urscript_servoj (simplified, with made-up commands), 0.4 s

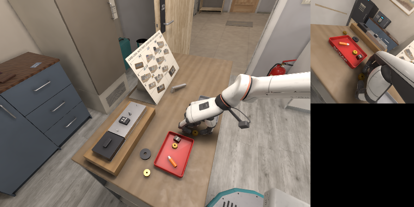R joints 33 3 125 37 48 -104, 514 -153 5, 0 0 -100, 92 39 0, 19, tips 24 38 155, 24 95 157, 9 62 105, -14 57 94, -31 56 85. Torso joints 385. Base. Camera 444 241 581, 41 -58 -70, -85 -53 -7
servoj([0.5838, 0.0522, 2.1751, 0.6437, 0.8342, -1.8127])
rq_move(219)
set_thumb([0.024, 0.038, 0.155])
set_index([0.024, 0.095, 0.157])
set_middle([0.009, 0.062, 0.105])
set_ring([-0.014, 0.057, 0.094])
set_little([-0.031, 0.056, 0.085])
set_torso([0.385])
set_base([0.000, 0.000, 0.0000])

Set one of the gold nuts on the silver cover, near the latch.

servoj([0.5825, 0.0611, 2.1807, 0.6558, 0.8224, -1.8197])
rq_move(221)
set_thumb([0.024, 0.039, 0.155])
set_index([0.024, 0.094, 0.157])
set_little([-0.030, 0.056, 0.085])
set_base([0.000, 0.000, -0.0001])
